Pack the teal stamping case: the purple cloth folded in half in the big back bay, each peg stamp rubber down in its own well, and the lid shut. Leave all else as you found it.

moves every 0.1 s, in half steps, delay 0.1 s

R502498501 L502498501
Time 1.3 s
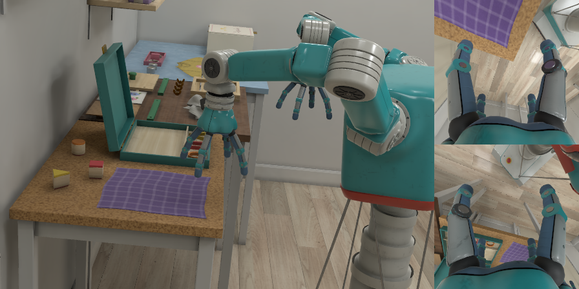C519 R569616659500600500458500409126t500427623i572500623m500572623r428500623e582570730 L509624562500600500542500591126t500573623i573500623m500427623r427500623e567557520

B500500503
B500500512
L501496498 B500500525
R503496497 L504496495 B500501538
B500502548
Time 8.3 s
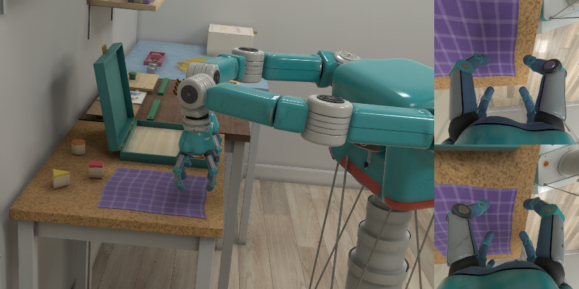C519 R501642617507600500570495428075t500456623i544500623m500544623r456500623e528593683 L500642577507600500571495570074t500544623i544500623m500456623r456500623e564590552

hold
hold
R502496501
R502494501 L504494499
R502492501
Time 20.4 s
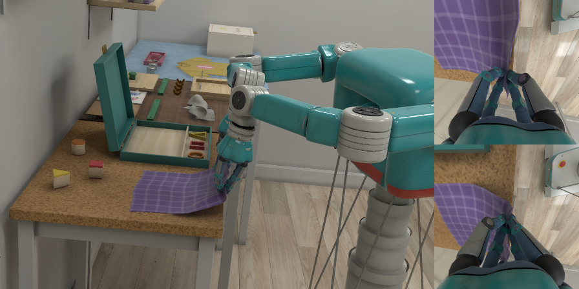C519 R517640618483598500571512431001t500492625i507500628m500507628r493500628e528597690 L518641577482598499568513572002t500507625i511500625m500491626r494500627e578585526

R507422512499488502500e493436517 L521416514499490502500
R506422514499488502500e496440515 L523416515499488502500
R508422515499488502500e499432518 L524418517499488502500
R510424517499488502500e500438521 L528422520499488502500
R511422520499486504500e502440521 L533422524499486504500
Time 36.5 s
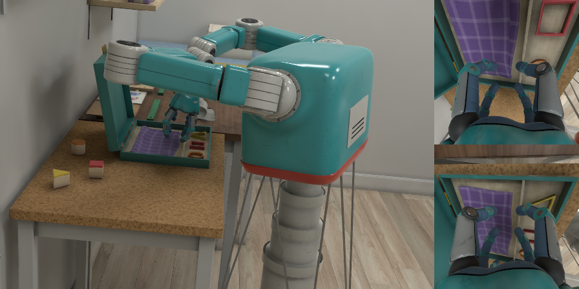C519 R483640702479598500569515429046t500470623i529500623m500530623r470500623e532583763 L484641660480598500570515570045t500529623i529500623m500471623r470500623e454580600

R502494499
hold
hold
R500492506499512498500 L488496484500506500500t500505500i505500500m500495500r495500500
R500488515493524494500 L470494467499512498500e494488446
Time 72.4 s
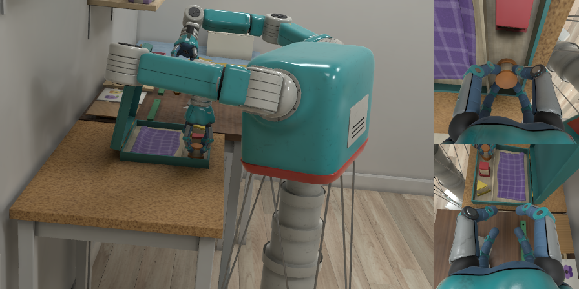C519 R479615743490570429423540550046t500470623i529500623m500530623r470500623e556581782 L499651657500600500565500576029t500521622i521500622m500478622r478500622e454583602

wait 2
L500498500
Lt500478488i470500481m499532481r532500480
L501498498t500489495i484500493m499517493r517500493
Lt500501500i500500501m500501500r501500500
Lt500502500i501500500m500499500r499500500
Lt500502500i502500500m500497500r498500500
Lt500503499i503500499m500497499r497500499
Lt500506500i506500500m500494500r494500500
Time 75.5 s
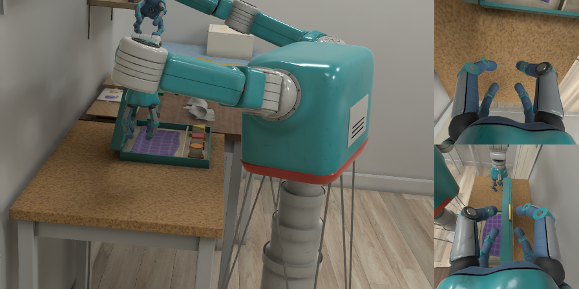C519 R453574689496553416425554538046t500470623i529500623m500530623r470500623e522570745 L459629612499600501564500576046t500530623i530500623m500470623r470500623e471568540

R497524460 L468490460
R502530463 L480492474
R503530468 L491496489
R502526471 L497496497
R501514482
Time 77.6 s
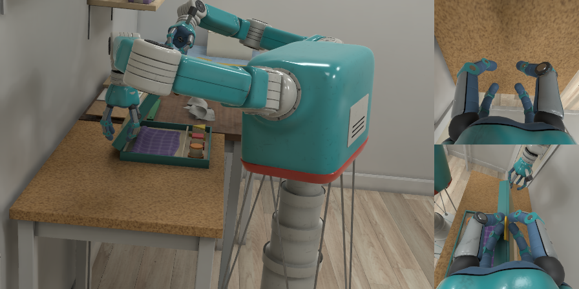C519 R479593680480546414411529536016t500486623i514500622m500515622r484500622e543588774 L452628605499600500565500576046t500530623i530500623m500470623r470500623e475568536

R571550499497498526500e561532542
R567556498497498526500t500497501r498500502
R563560497497498526500
R559562498497498526500
R554566499499498527500
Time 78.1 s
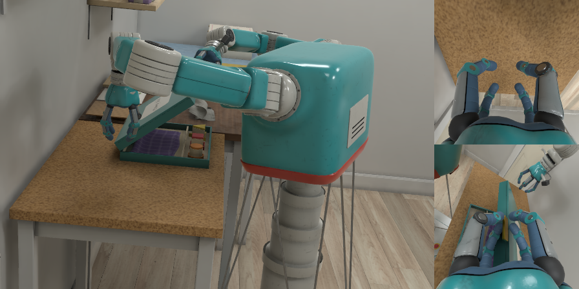C519 R497608680471538412406507534017t500485623i515500623m500516623r483500624e559599783 L452627605499600500565500576046t500530623i530500623m500470623r470500623e475568536

R548570499499498527500
R542574499497498526500r502500499
R538574498497498526500
R530568498499498525500r503500498
R523558498500498521500
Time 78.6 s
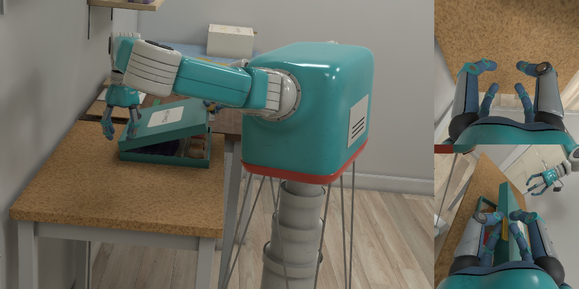C519 R509630680464527411407482532017t500485623i515500623m500516623r483500624e573615784 L452628605499600500565500576046t500530623i530500623m500470623r470500623e475568536

R515546500500498516500
R511536499499500512500r503500499
R506526500500500508500
R504520499500500506500r503500499
R504514499500498506500r503500499
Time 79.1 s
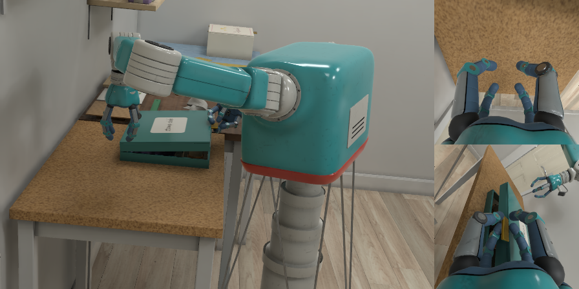C519 R511640680462523411409473532017t500485623i515500623m500516623r484500623e580625781 L452628605499600500565500576046t500530623i530500623m500470623r470500623e475568536

R504510501
R502506501499500504500
R502504499r503500499
R502504499499500502500
R502504501501500502500
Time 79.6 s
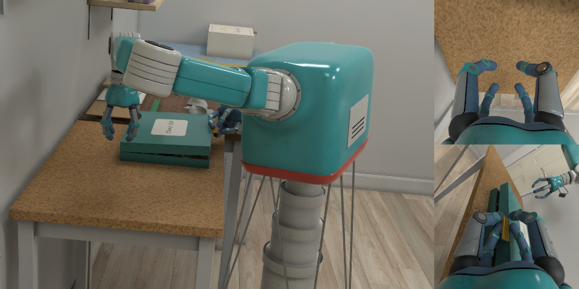C519 R512643680461521410410469531017t500485623i515500623m500516623r485500623e582629780 L452628605499600500565500576046t500530623i530500623m500470623r470500623e475568536

R502504501
R502504499499500502500
R501504498499500502500
R500504500
R502502501499500502500
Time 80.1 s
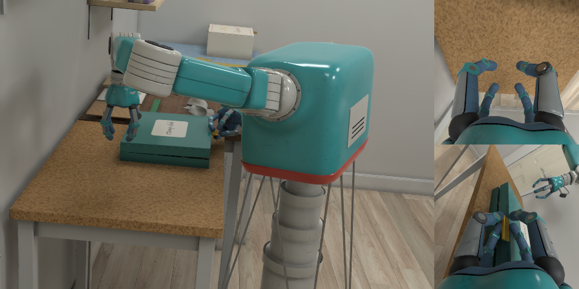C519 R512645680461521410411468531017t500485623i515500623m500516623r485500623e583631779 L452628605499600500565500576046t500530623i530500623m500470623r470500623e475568536

Rr502500499
hold
hold
Rt500491500i509500500m500508500r492500499
R501498498t500483500i517500500m500517500r481500499
R501500498t500482500i518500500m500518500r477500498
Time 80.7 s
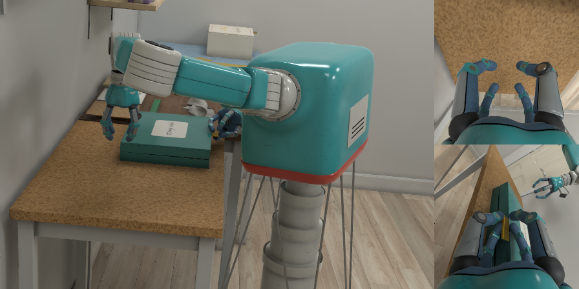C519 R512645680461520410411467531024t500481623i518500623m500518623r482500623e584632778 L452628605499600500565500576046t500530623i530500623m500470623r470500623e475568536

R502502501r483500499
R502502501t500495500r493500501
R502500501r500500501
R512500508r502500501
R522498517
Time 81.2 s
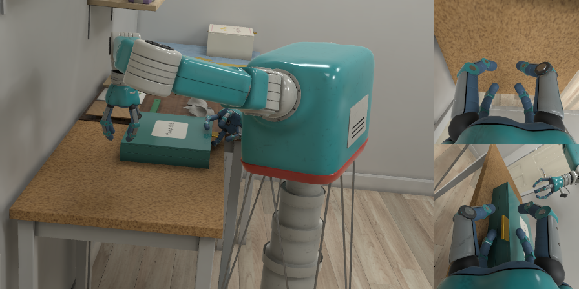C519 R512646680461520410411467531055t500466623i534500623m500534623r464500623e586632778 L452628605499600500565500576046t500530623i530500623m500470623r470500623e475568536

R527498522
R525494522
R523488521501500496500e527478514
R520474524500500494500e519462520
R513452529500500485500e508446525
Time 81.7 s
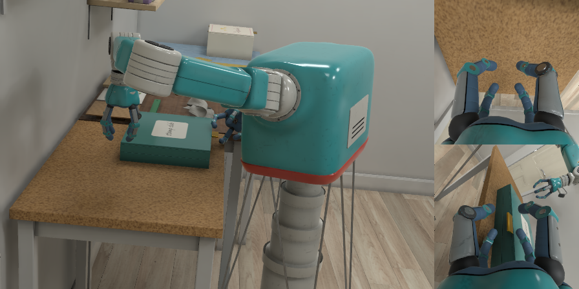C519 R519644686461521410410469531055t500466623i534500623m500534623r466500623e594627782 L452628605499600500565500576046t500530623i530500623m500470623r470500623e475568536

R506430531500500479500e498430531
R503418532501498475500
R505414535501498475500
R505416533499500475500
R504424530498500477500
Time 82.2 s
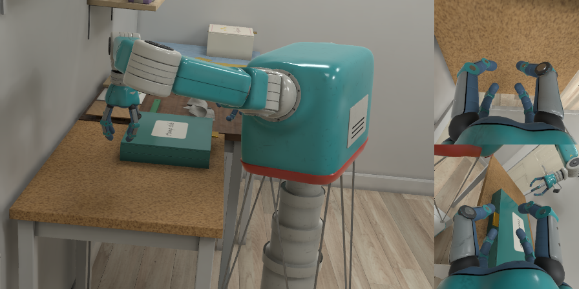C519 R520625695467529410406488531055t500466623i534500623m500534623r466500623e595607789 L452628605499600500565500576046t500530623i530500623m500470623r470500623e475568536

R502440523500500484500
R501458517499500487500
R502478509
hold
hold
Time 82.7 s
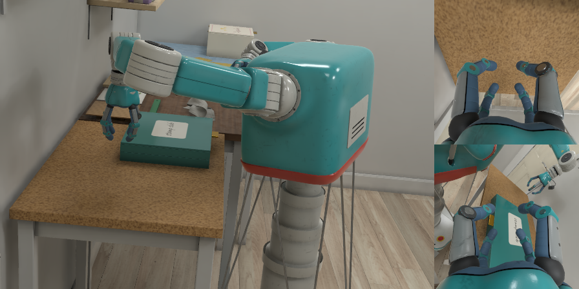C519 R521614700470532410405500531055t500466623i534500623m500534623r466500623e596600790 L452628605499600500565500576046t500530623i530500623m500470623r470500623e475568536

R501498498
hold
hold
hold
hold
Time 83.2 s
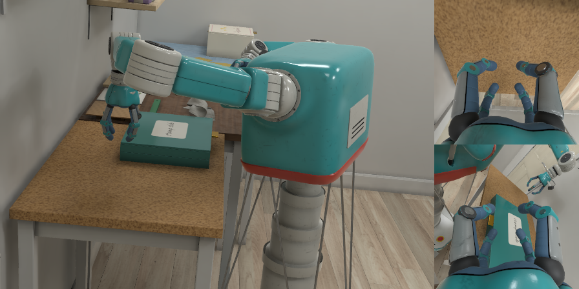C519 R521614700470532410405500531055t500466623i534500623m500534623r466500623e595600790 L452628605499600500565500576046t500530623i530500623m500470623r470500623e475568536

hold
hold
hold
hold
hold
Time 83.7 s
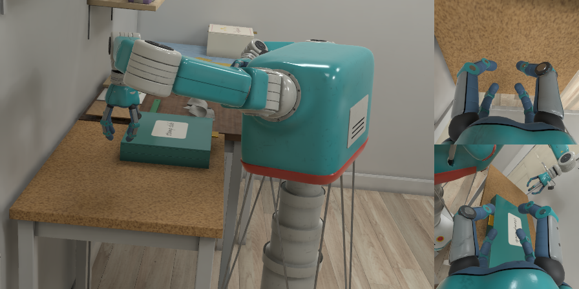C519 R521614700470532410405500531055t500466623i534500623m500534623r466500623e595600790 L452628605499600500565500576046t500530623i530500623m500470623r470500623e475568536

done
